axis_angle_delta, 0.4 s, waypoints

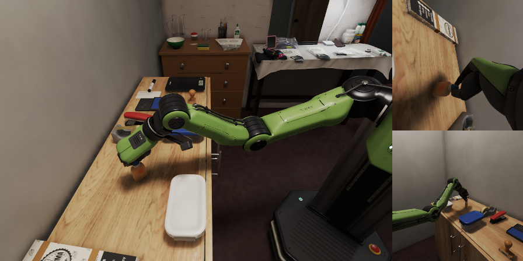R 672 -525 888, -5 -50 -87, 99 -11 0, 4, tips 15 33 125, 16 59 126, 6 44 70, -10 40 61. Camera 795 -100 1327, -51 -58 -64, -74 67 -3

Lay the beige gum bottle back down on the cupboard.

position: 0.0 0.0 0.2; rotation: -0.56 0.39 -0.73 0.2; gripper: 0.0; thumb: 0.0 0.5 -0.1; index: 0.1 -0.5 -0.1; middle: 0.0 0.0 -0.1; ring: 0.0 0.0 0.0
